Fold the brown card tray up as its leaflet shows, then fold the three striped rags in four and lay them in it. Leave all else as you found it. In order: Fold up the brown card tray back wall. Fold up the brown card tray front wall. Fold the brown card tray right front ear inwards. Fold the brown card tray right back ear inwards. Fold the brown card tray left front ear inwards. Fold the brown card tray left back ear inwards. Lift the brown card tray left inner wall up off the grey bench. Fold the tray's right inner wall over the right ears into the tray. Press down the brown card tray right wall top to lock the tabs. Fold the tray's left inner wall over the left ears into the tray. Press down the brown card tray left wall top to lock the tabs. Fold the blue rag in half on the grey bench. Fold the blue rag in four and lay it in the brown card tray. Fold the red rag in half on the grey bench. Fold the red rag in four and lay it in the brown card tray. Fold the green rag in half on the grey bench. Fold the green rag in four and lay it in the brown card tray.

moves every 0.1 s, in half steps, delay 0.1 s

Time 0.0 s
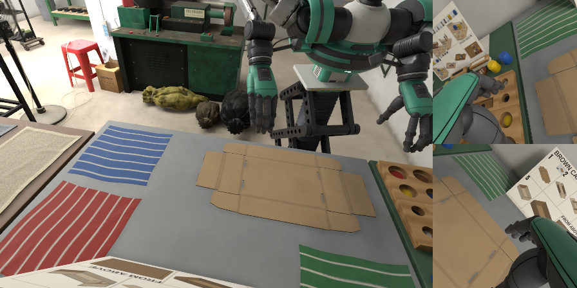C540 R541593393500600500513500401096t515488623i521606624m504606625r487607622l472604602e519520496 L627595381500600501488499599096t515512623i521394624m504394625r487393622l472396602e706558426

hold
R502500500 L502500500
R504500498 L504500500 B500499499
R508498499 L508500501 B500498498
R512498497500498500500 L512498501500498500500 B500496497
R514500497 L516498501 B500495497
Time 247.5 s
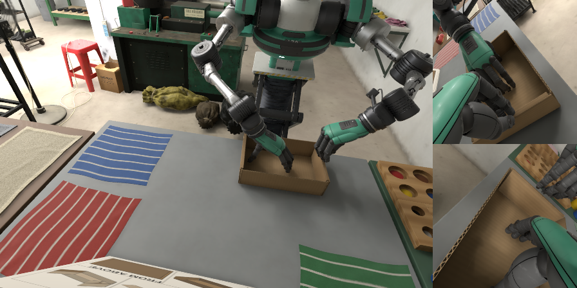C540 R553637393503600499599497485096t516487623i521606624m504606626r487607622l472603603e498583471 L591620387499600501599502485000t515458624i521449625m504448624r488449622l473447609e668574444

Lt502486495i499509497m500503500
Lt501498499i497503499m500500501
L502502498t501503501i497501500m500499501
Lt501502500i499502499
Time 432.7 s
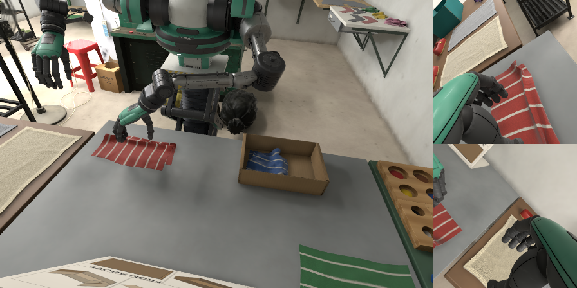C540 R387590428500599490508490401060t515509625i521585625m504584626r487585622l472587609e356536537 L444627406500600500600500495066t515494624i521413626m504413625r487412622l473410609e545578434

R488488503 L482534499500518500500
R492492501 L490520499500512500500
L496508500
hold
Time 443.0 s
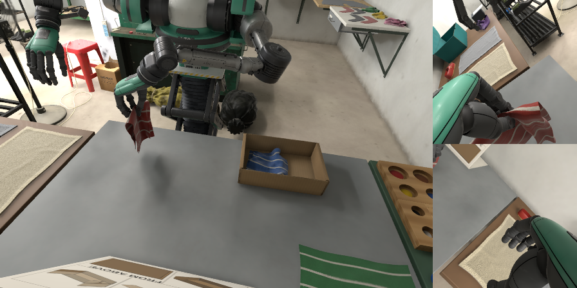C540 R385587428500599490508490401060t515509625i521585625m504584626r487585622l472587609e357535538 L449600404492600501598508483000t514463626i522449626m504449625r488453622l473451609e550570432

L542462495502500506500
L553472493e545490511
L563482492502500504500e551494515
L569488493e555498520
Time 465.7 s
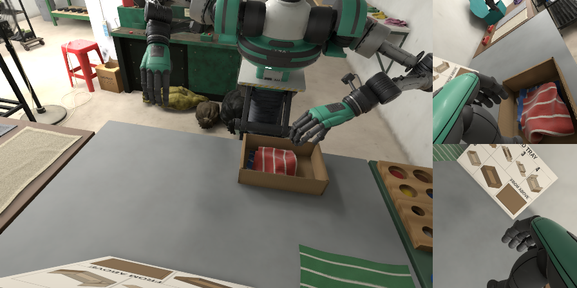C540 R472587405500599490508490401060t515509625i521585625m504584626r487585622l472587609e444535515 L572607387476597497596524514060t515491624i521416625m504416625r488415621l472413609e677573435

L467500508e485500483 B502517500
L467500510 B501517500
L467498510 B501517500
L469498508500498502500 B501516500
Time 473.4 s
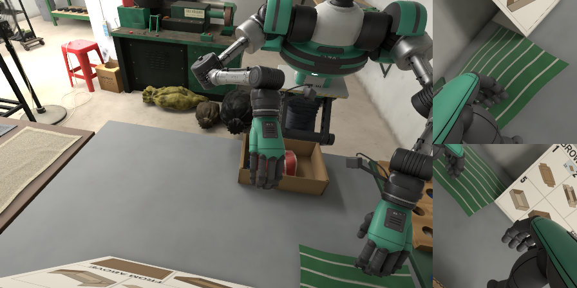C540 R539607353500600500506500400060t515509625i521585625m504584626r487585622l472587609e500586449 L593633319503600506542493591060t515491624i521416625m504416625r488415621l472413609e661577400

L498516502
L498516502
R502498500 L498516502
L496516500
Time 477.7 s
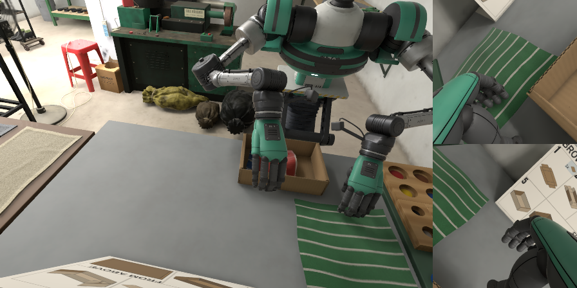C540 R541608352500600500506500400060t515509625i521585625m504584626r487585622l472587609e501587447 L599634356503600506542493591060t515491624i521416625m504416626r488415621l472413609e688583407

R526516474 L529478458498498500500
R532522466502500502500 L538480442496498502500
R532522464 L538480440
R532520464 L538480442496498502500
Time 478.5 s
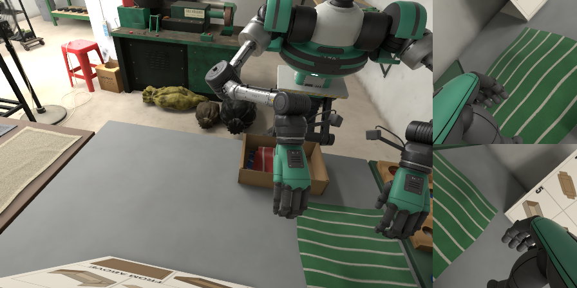C540 R553616339500600502505502400060t515509625i521585625m504584626r487585622l472587609e513588437 L611628336501600503540497592060t515491624i521416625m504416625r488415621l472413609e691577406

R543534461 L518504443498498502500
R543534463 L518506443496498502500
R538534464 L518506447
R528534474 L511510461
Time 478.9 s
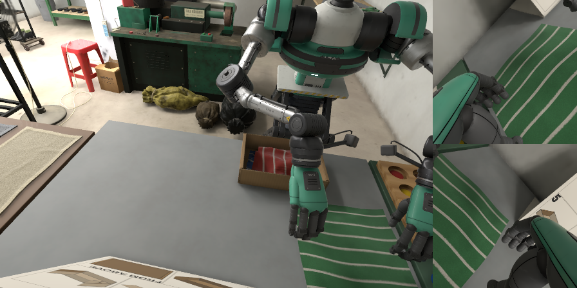C540 R562624331500600503506503400060t515509625i521585625m504584626r487585622l472587609e522588431 L615629324500600502539498592060t515491624i521416625m504416625r488415621l472413609e687577404

R517530483 L506512476
R509528493 L501516486
R506526494 L499514488
R504516496 L501510492
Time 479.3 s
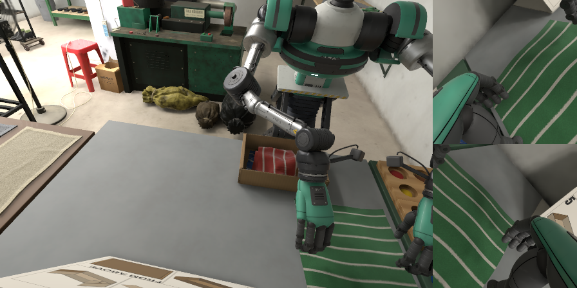C540 R565631328500600502506502400060t515509625i521585625m504584626r487585622l472587609e528589428 L616632319500600501539499592060t515491624i521416625m504416625r488415621l472413609e683578403

hold
hold
hold
hold
hold
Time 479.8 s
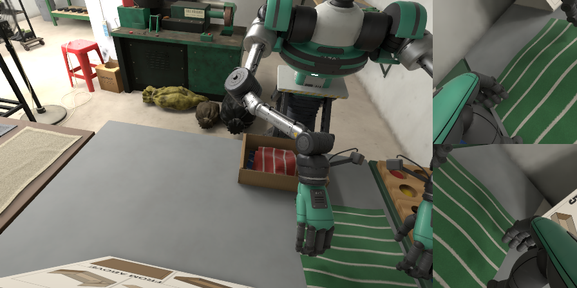C540 R566632328500600502506502400060t515509625i521585625m504584626r487585622l472587609e529589428 L616633318500600501539499592060t515491624i521416625m504416625r488415621l472413609e682578403

hold
hold
R502498500
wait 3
R502506500500498500500 L502506506500496500500
R506512502500494500500 L505512512500494500500
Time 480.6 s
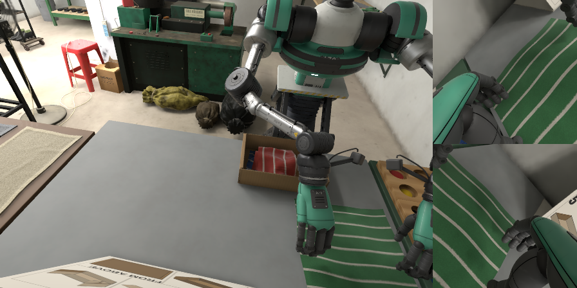C540 R566632328500600502506502400060t515509625i521585625m504584626r487585622l472587609e529589428 L616633318500600501539499592060t515491624i521416625m504416625r488415621l472413609e683578403

R510518503500492500500 L507518516500492500500
R510516501498492500500 L507516514500492500500
R506516500 L505516510
R502514500 L502512504
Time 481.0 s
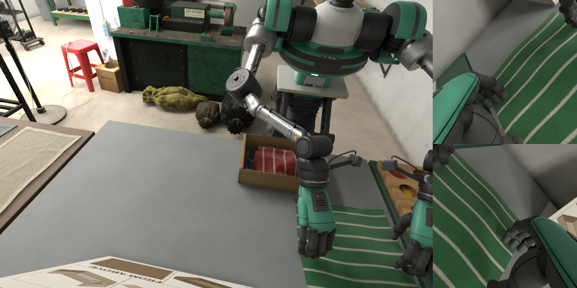C540 R568635328500600501511501401060t515509625i521585625m504584626r487585622l472587609e530590428 L617636321500600501534499594060t515491624i521416625m504416625r488415621l472413609e685580405

R498512502 L500512500
R498510500 L500510500
L500508502
Rm500501500
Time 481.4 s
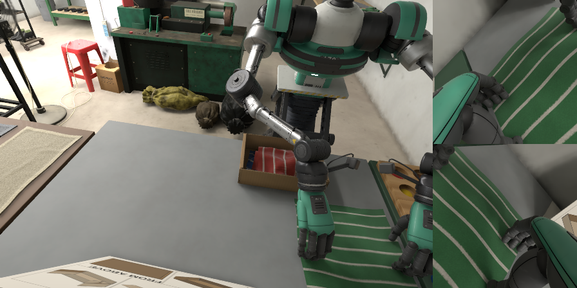C540 R568637328500600501511501401060t515509625i521585625m504583625r487585622l472587609e530591429 L617638321500600501534499594060t515491624i521416625m504416625r488415621l472413609e685581405

R500504502502500500500
hold
Rm501501500 Lt500499500i499500500m500500501
Rt500505500i500494500m500495500r500495500l500495500 L500504500t500494500i500505500m500505500r500505500l500506500
R500504500500500500500
Rr500495500l500495500 L500506500500500500500t500494500i500505500m500505500r500505500l500505500
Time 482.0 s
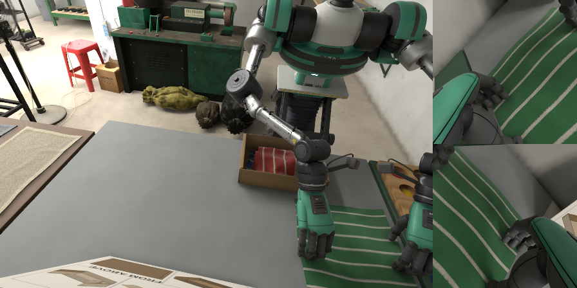C540 R568637328500600501511501401057t515511625i521582625m504583625r488582622l472584609e530591429 L617638321500600500534500594056t515489624i521418625m504418625r488418621l472417609e685581405

Rt500504500i500495500m500495500r500495500l500495500 Lt500495500i500505500m500504500r500505500l500505500
Rt500504500i500495500m500495500r500495500l500495500 Li500505500m500504500r500505500l500505500
Rt500504500r500495500l500495500 Lt500496500i500505500m500504500r500505500l500505500
Rt500504500i500496500m500495500r500495500l500495500 Lt500496500i500505500m500504500r500505500l500505500
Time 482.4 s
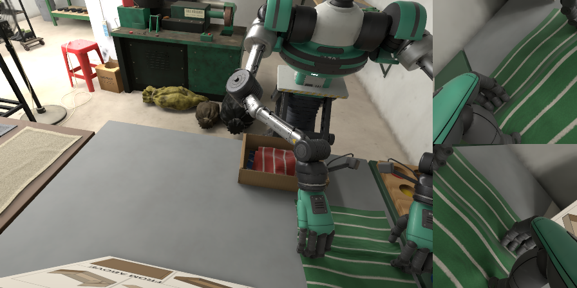C540 R568637328500600501511501401049t515513624i521577625m504577625r488577622l472579609e530591429 L617638321500600500534500594048t515485624i521423625m504422625r488423621l472422609e685581405

Rt500505500i500496500m500496500r500495500l500495500 Lt500496500i500505500m500504500r500505500l500505500
Ri500496500m500496500r500495500l500495500 Lt500496500i500505500m500504500r500505500l500505500
Rt501505500i500496500m500496500r500495500l500495500 Lt501496500i499505500m500504500r500505500l500505500
Rt501505500i500496500m500496500r500495500l500495500 Lt501495500i499505500m500504500r500505500l500505500
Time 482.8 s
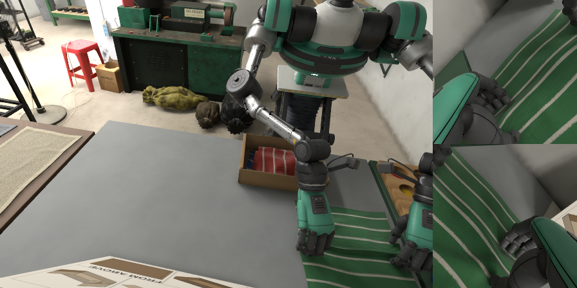C540 R568637328500600501511501401040t514517625i521572625m504572625r488570622l472572609e530591429 L617638321500600500534500594039t514482624i522428625m504428625r488430621l472429609e685581405

Rt500506500i500496500m500496500r500495500l500495500 Li500505500m500504500r500505500l500505500
Rt500506500i500496500m500496500r500495500l500495500 Lt500495500i500505500m500504500r500505500l500505500
Rt500506500i500496500m500496500r500494500l500495500 Lt500496500i500506500m500504500r500505500l501505500
Rt500506500i500496500m500496500r500494500l501495500 Lt500495501i500506500m500504501r500505500l501505500
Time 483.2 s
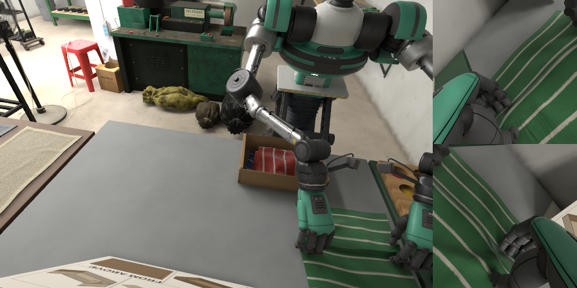C540 R568637328500600501511501401030t515522625i521568625m504567625r488564622l472566609e530591429 L617638321500600500534500594030t515478624i521433626m504433625r488436621l472435609e685581405

Rt500506500i500495500m500496500r500494500l501495500 Lt500495500i500506499m500504500r500505500l500505500
Rt500506500i500495500m500496500r500494500l500495500 Lt500495500i500506500m500504500r500505500l500505500
Rt501506500i500495500m500496500r500494500l500495500 Lt500493500i500506500m500505500r500505500l500505500
Rt501506500i500495500m500496500r500494500l500495500 Lm500505500r500505500l500505500
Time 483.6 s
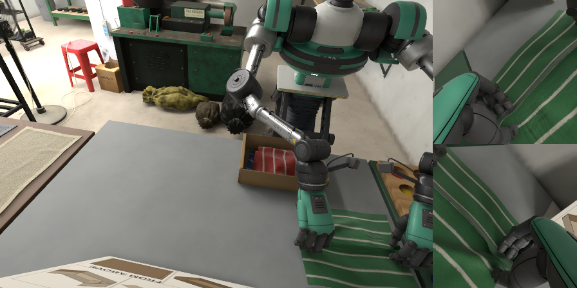C540 R568637328500600501511501401019t514528625i521563625m504562625r488556622l472559609e530591429 L617638322500600500534500594020t515474625i521439626m504437625r488442622l472442609e685581405

Rt501507500i500495500m500496500r500494500l500495500 Lt500494500i500507500m500505500r500505500l500505500
Rt500507500i499494500m500495500r500494500l500495500 Lt500493500i500507500m500505500r500505500l500505500
Rt500507499i499494499m500495500r500495499l500495500 Lt500492499i499507499m500505500r500505500l500505500
Rt500507499i500494499m500495500l500495500 Lt500492499i499508498m500505500r500505500l500504500
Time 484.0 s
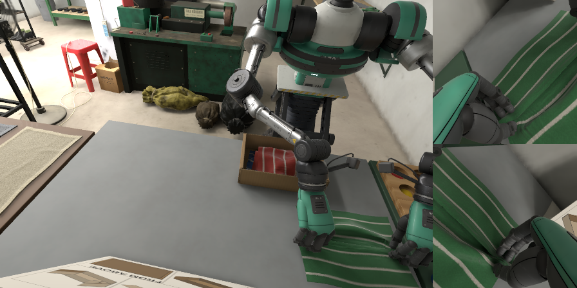C540 R568637328500600501511501401007t515535625i521558626m504557625r487549622l472553609e530591429 L617638321500600500534500594009t515468625i522445627m504443626r488448622l472448609e685581405

Rt500506500i500494500m500495500 Lt500496499i500507498m500506499r500504500
Rm500495500 Lm500507499
Rt500501499i500494499m500494499 Lm500507499
Ri500492498m500493499 Lm500506499
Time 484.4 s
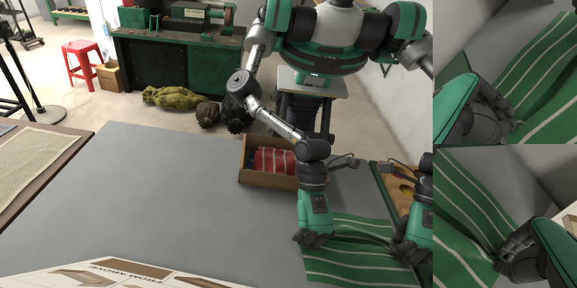C540 R568637328500600501511501401001t515537626i521554627m504553626r487547621l472549609e530591429 L617638321500600500534500594001t516466625i522451625m504448626r488453622l472451609e685581405

Rt500510497i499494498m500497498 Lt500494499i499500500m500501499
Rt501516496i499493498m501498498 Lt500489497i499503499m501501499
Rt501519495i499493497m501498498 Lt501485496i499505498m501502498
hold
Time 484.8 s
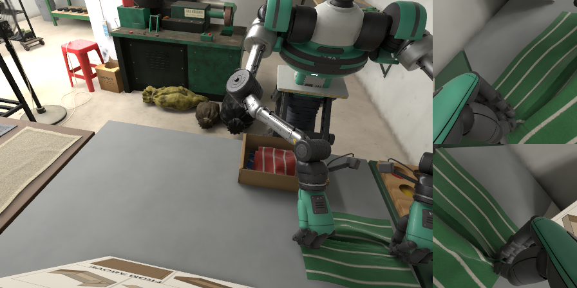C540 R568637328500600501511501401001t515536626i521551626m504552626r487547621l472549609e530591429 L617638321500600500534500594000t515465625i521451625m504449626r488453622l472451609e685581405

Lm500504498
hold
Rt501517494m500495497 L502506498t501485495i499507497
R498498500t501519493i499489496m500494497 L502500498t501484494i499508497m501505498
R498488500 L502490498t501483494
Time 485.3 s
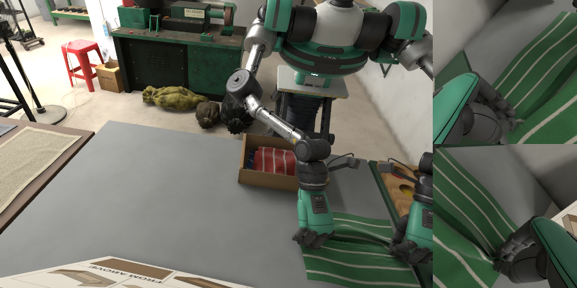C540 R568637328500600501511501401000t515538625i522553626m504553626r487547621l472549609e530591429 L617638321500600500534500594000t516464625i521451625m504449625r488453622l472451609e685581405

R498480500 L500482498
R498476500 L500476500i498509497
R498476502498502500500 L500474502e506484496
R498476502 L500474502
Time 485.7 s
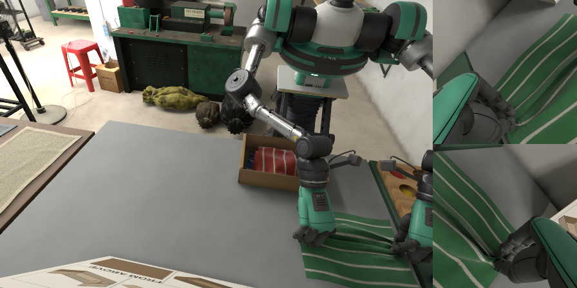C540 R567633328500600501511501401000t515538625i522553626m504553626r487547621l472549609e529590428 L617635321500600501534499594000t515463624i521451625m505449626r488453622l472451609e686579404

R498478502 L500476500500502500500
R500476502 L500478500500502500500m500505498
R500472502498502500500 L500472500498502500500
R498468504496502500500 L498468500496502502500
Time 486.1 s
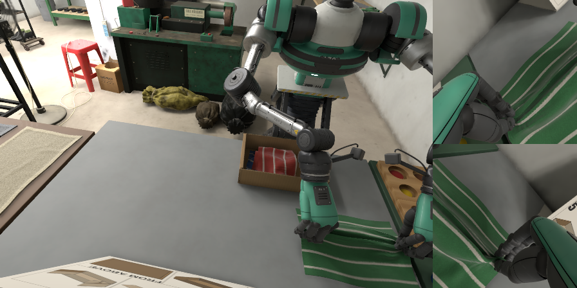C540 R567629328500600500510500400000t515538625i522553626m504553626r487547621l472549609e528589428 L617630321500600500535500594000t514463624i521451625m505449626r488453622l472451609e686577404

R496466506496502500500 L496466500494504502500
R494466506496504500500e484490503 L496466502496504502500
R494466506494504500500 L496466502496502502500
R496466504494502500500 L496466500496502502500
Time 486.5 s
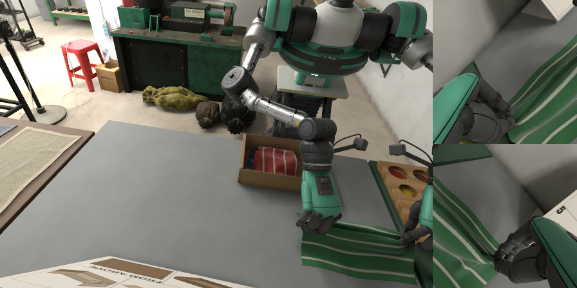C540 R566622329500600497507497400000t515538625i522553626m504553626r487547621l472549609e525588429 L616623321499600497537503593000t514463624i521451625m504449626r488453622l472451609e688575404

R496468506496502500500 L496466500496502502500
R496466504496502500500 L496464502496504502500
R490466505494502500500 L490466503494502504500
R484464507492502499500 L486466505492502503500
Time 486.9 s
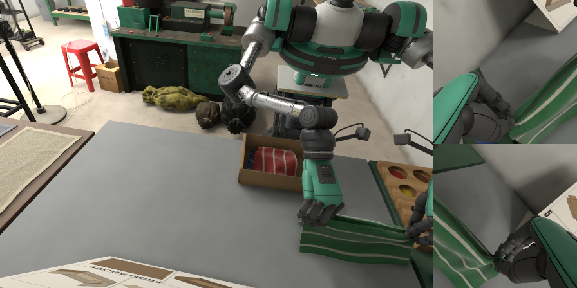C540 R565616329500600494506494400000t515538625i522553626m504553626r487547621l472549609e523587429 L615617321497600494538506592000t514463624i521451625m504450626r488453622l472451609e689574404

R480464507490500499500 L480464505490500503500
R480466507490500499500 L480464505490500503500
R480466505490500499500 L480464507492500503500
R480466505490500499500 L480466507492500503500
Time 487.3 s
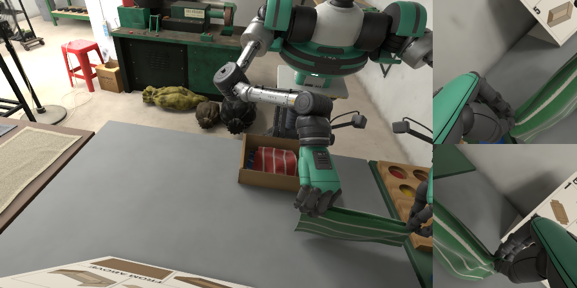C540 R561608330501599486505486401000t515538625i522553626m504553626r487547621l472549609e518587432 L611609322495599487538514591000t514463624i521451625m504450626r488453622l472451609e689573404

R471474508490500499500 L471472508490500503500e496492496
R463484512490500499500 L463484510490500503500e490496495
R457492511492500499500 L457492511492500503500
R455492511492498499500 L455492511492500505500
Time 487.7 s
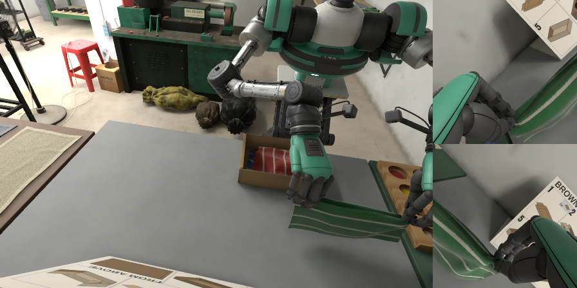C540 R555603332501598479505479402000t515538625i522553626m504553626r487547621l472549609e512587436 L605604323492598481538521590000t514463624i521451625m504450626r488453622l472451609e687572403

R455492511490498499500 L457492511492500505500
R459492511490500497500 L459492511492500503500
R471494508 L473494508494500502500
R488498503498500500500 L488498503
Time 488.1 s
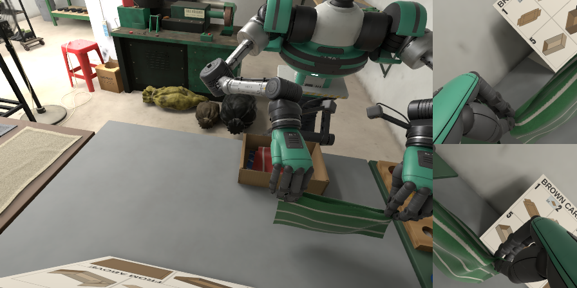C540 R547602333501596473505473404000t515538625i522553626m504553626r487547621l472549609e507588441 L597603325490597476537526589000t514463624i521451625m504450626r488453622l472451609e684573402

L500500500
hold
hold
hold
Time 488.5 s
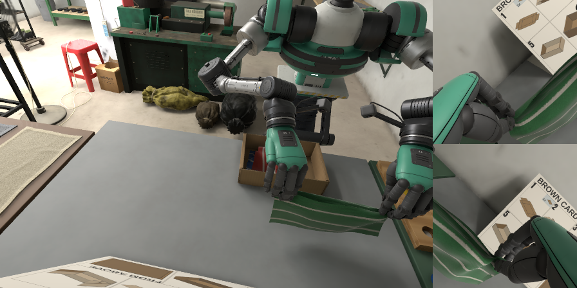C540 R546602334501596472505472404000t515538625i522553626m504553626r487547621l472549609e507588442 L596603325489596475537527589000t514463624i521451625m504450626r488453622l472451609e683573402

hold
hold
hold
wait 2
B500499500
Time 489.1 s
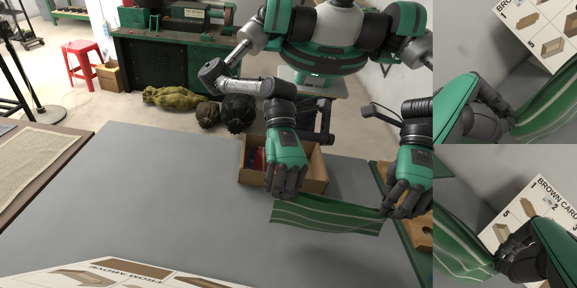C540 R546602334501596472505472404000t515538625i522553626m504553626r487547621l472549609e507588442 L596603325489596475537527589000t514463624i521451625m504450626r488453622l472451609e683573402

B500494500
B500485500
B499476500
B499468500
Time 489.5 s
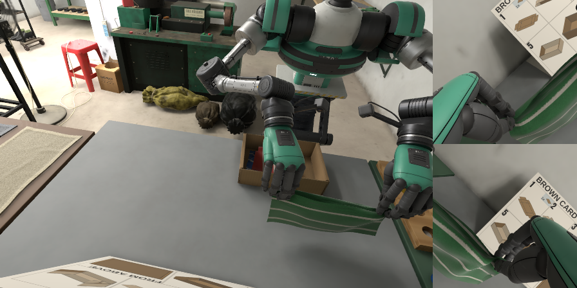C540 R542601334501596473506473404000t515538625i522553626m504553626r487547621l472549609e502588443 L591603326489596475537527589000t514463624i521451625m504450626r488453622l472451609e679573403

B499461500
B499454500
B498448500
B498443500
